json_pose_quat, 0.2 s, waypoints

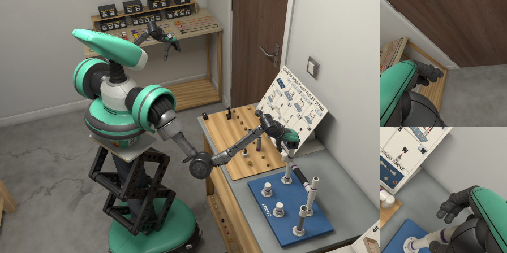R 316 -670 216, 2 -4 -100, 88 -47 3, 35, tips 15 22 124, 24 72 125, 6 72 125, -10 41 66, -21 39 59. L 532 160 307, 0 0 -100, -100 0 0, 96, tips 15 12 123, 21 -106 124, 4 -106 125, -13 -107 122, -28 -104 102. Base. Camera -707 -1075 1298, 55 51 -66, 63 -77 -7
{"right": {"position": [0.316, -0.670, 0.216], "rotation": [0.021, 0.857, 0.514, -0.003], "gripper": 0.035, "thumb": [0.015, 0.022, 0.124], "index": [0.024, 0.072, 0.125], "middle": [0.006, 0.072, 0.125], "ring": [-0.010, 0.041, 0.066], "little": [-0.021, 0.039, 0.059]}, "left": {"position": [0.532, 0.160, 0.307], "rotation": [0.002, 0.707, -0.707, 0.001], "gripper": 0.096, "thumb": [0.015, 0.012, 0.123], "index": [0.021, -0.106, 0.124], "middle": [0.004, -0.106, 0.125], "ring": [-0.013, -0.107, 0.122], "little": [-0.028, -0.104, 0.102]}, "base": [0.000, 0.000, 0.000]}

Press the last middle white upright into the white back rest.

{"right": {"position": [0.315, -0.671, 0.201], "rotation": [0.004, 0.858, 0.514, -0.001], "ring": [-0.011, 0.040, 0.067]}, "left": {"position": [0.533, 0.157, 0.307], "rotation": [0.001, 0.707, -0.707, 0.000]}}
